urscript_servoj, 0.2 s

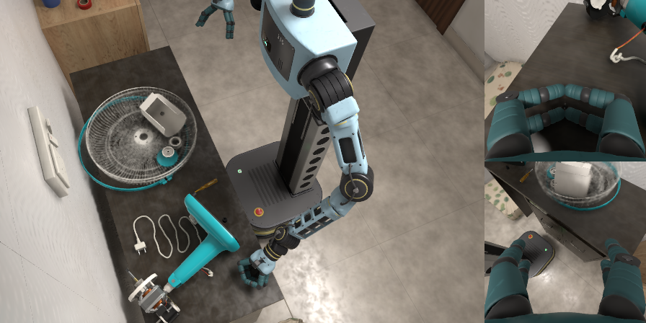R joints -54 -3 65 131 -94 93 -173, 158 -389 994, 49 41 -77, 63 -77 -1, 112, tips 19 -66 131, 19 66 131, -19 66 131, -19 -66 131. L joints -16 48 -25 71 -62 -17 -143, 403 500 764, 75 24 -62, 30 -95 0, 0, tips 19 6 109, 19 -7 110, -19 -8 109, -19 7 109. Torso joints 836. Camera 596 772 2234, -22 -42 -88, -92 39 4
servoj([-0.9345, -0.0604, 1.1331, 2.2829, -1.6437, 1.6148, -3.0156]) # right
rq_move(0) # right
set_thumb([0.019, -0.066, 0.131]) # right
set_index([0.019, 0.066, 0.131]) # right
set_middle([-0.019, 0.066, 0.131]) # right
set_ring([-0.019, -0.066, 0.131]) # right
servoj([-0.2771, 0.8443, -0.4380, 1.2445, -1.0768, -0.2959, -2.5018]) # left
rq_move(255) # left
set_thumb([0.019, 0.006, 0.109]) # left
set_index([0.019, -0.007, 0.110]) # left
set_middle([-0.019, -0.008, 0.109]) # left
set_ring([-0.019, 0.007, 0.109]) # left
set_torso([0.836])

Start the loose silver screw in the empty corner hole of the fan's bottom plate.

servoj([-0.9345, -0.0606, 1.1327, 2.2840, -1.6442, 1.6146, -3.0147]) # right
servoj([-0.2762, 0.8429, -0.4371, 1.2419, -1.0812, -0.2944, -2.4994]) # left
rq_move(254) # left
set_thumb([0.019, 0.005, 0.109]) # left
set_index([0.019, -0.006, 0.108]) # left
set_middle([-0.019, -0.007, 0.108]) # left
set_ring([-0.019, 0.006, 0.107]) # left
